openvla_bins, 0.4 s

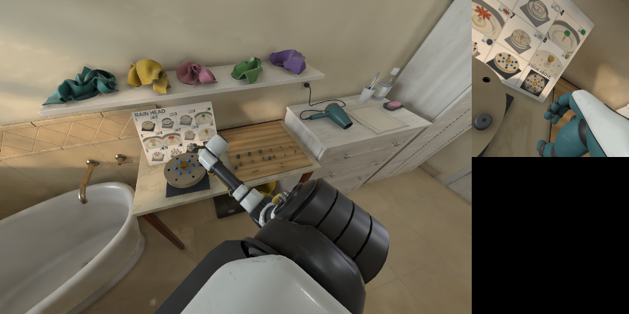R -93 -8 829, -1 61 79, -7 -79 60, 35, tips 15 22 125, 24 71 125, 6 72 126, -10 40 66, -21 39 60. Base. Head -47 48. Camera 1558, 0 -67 -74

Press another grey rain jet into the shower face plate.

201 125 145 124 124 124 92 128 128 128 128 128 128 128 128 128 128 128 128 128 128 128 128 128 128 128 128
